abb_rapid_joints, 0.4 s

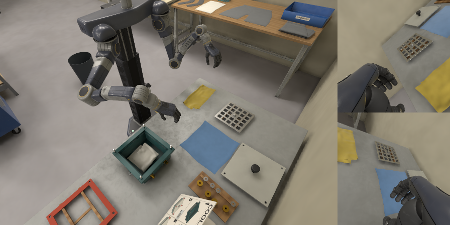R joints 57 71 -75 85 86 -67 -27, 549 -225 179, 3 3 -100, 66 75 4, 41, tips 15 19 124, 21 75 125, 4 74 125, -12 75 122, -28 77 109. L joints 19 22 11 119 21 -104 -25, 450 310 182, 11 -1 -99, -99 10 -11, 41, tips 15 -19 124, 22 -75 125, 4 -74 125, -13 -76 122, -27 -77 109. Torso joints 647. Base. Camera 976 -631 916, -47 44 -76, 73 68 -5
T_ROB_R: MoveAbsJ [57.2,70.6,-75.2,85.1,86.2,-66.8,-27.5], vmax, fine, tool0;
T_ROB_R: g_MoveTo 40.5;
T_ROB_R: Set_thumb [15.2,18.9,124.1];
T_ROB_R: Set_index [21.3,74.6,125.1];
T_ROB_R: Set_middle [3.8,74.2,125.0];
T_ROB_R: Set_ring [-12.3,75.0,121.9];
T_ROB_R: Set_little [-27.7,77.2,109.3];
T_ROB_L: MoveAbsJ [19.1,22.4,11.4,118.7,20.8,-103.5,-25.3], vmax, fine, tool0;
T_ROB_L: g_MoveTo 40.7;
T_ROB_L: Set_thumb [15.2,-18.9,124.0];
T_ROB_L: Set_index [21.6,-74.9,125.2];
T_ROB_L: Set_middle [4.0,-74.3,125.3];
T_ROB_L: Set_ring [-12.6,-75.6,121.9];
T_ROB_L: Set_little [-27.3,-77.4,109.1];
Set_torso [646.7];
Set_base [0.0,0.0,0.0];

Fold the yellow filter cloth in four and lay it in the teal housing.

T_ROB_R: MoveAbsJ [45.3,70.9,-76.3,83.0,88.0,-66.5,-30.7], vmax, fine, tool0;
T_ROB_R: g_MoveTo 40.8;
T_ROB_R: Set_thumb [15.3,18.7,124.1];
T_ROB_R: Set_index [21.2,75.0,125.1];
T_ROB_R: Set_middle [3.8,74.3,124.9];
T_ROB_R: Set_ring [-12.2,75.1,121.8];
T_ROB_R: Set_little [-27.6,77.4,109.3];
T_ROB_L: MoveAbsJ [16.7,20.3,10.0,117.3,16.4,-99.5,-21.7], vmax, fine, tool0;
T_ROB_L: g_MoveTo 41.4;
T_ROB_L: Set_thumb [15.3,-18.5,124.0];
T_ROB_L: Set_index [20.5,-74.9,125.2];
T_ROB_L: Set_middle [4.0,-74.0,125.3];
T_ROB_L: Set_ring [-12.6,-75.4,121.8];
T_ROB_L: Set_little [-27.2,-78.0,109.1];
Set_base [-0.1,-0.2,0.0];
